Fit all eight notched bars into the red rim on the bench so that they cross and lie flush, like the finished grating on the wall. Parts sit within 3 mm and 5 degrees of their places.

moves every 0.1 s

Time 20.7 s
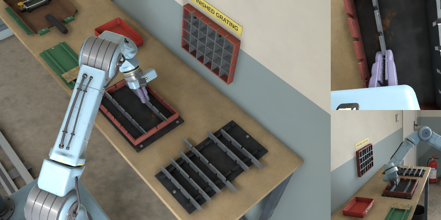C552 R484780482538581455423500436004e459687443

hold
hold
R500501500500500500510
hold
hold
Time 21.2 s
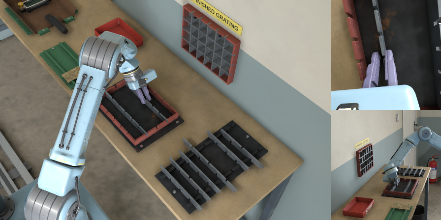C552 R484781482538581455423500436016e459688443

hold
R500499500
R499495499
R498489498
R499480498
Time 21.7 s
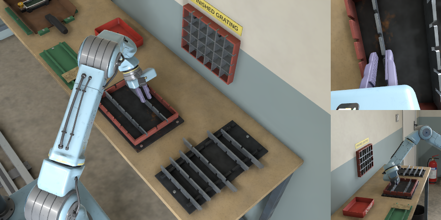C552 R484778482538581455424500436016e459686442

R502472495
R509473481
R516478466501500500500e510472471
R521487456501500501500
R522495453501500501500
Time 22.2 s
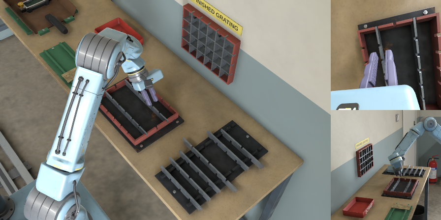C552 R491767466537582456424500435016e461673430

R522499452
R522499451501501501500
R522500451
R522500452501500501500
R522500452
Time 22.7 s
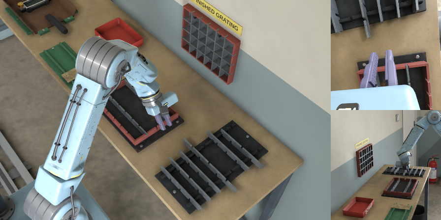C552 R503767440536583458423501436016e466663414

R522499451
R522500452501500501500
R522500452
R522502453501500501500
R520504455
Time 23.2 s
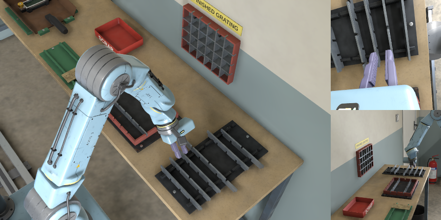C552 R514767417535584459423500436016e469658400

R517506462
R514509469
R509511480
R505510489
R502507496501500500500
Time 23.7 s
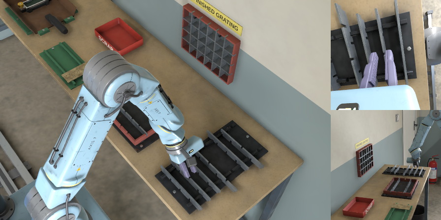C552 R521772402535584459423500436016e474658396

R501505498
hold
R500501501
hold
hold
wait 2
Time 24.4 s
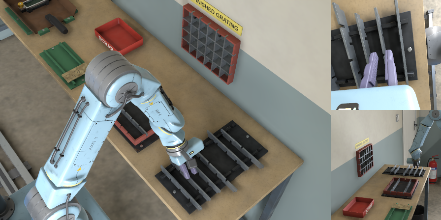C552 R521773402535585460423501436016e474659397

R501505501
R501511501
R501515502
R501515501
R501513501
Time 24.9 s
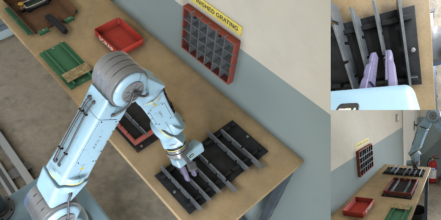C552 R522778403535585459423501436016e478662400

R501509501
R501505501
R500503500
hold
hold
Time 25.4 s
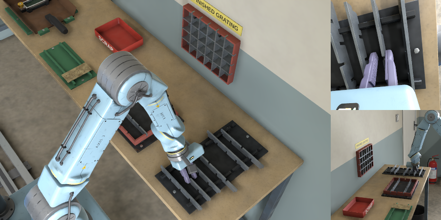C552 R522782403535585460423501436016e480664402

hold
R500500500500500500484
hold
hold
hold
hold
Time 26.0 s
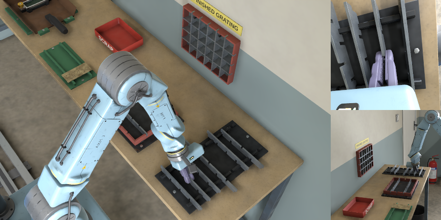C552 R522782403535585460423501436004e480664402

hold
R500496500
R500488500
R500477502500499500500
R498467504500498500500
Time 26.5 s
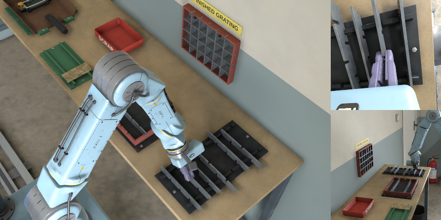C552 R522777403535585460424501435004e477661399

R493467511500494500500
R487475521500487500500
R483486530499483500500
R481493533499481500500
R481497533500481500500
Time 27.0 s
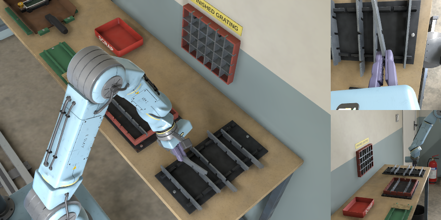C552 R515765415544584469442500419004e465654396

R480498533501481501500e492498504
R480499534500481501500
R480500533500481500500
R480501534501481500500
R479500533501482500500
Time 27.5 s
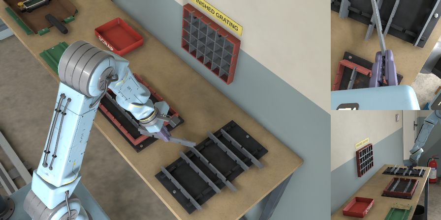C552 R504765433552585487474500403004e460654400

R479500533500482500500
R479500534500481500500
R480499534500481500500
R479499534500481500500
R479500534500481500500
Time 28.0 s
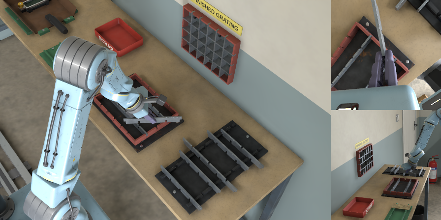C552 R492765452553584505509500400004e457654405

R479500534501481501500
R479500533501481501500
R478500533500481500500
R478501534500481500500
R478502533500481500500
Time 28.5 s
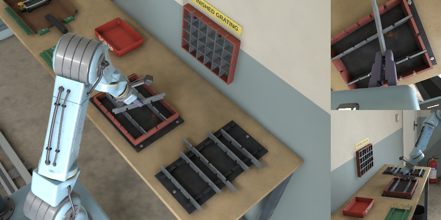C552 R480765470548585523544500410004e455657410

R479504531500482500500
R480508530501485500500
R484511524501489501500
R490512515500494500500
R495510507500498500500
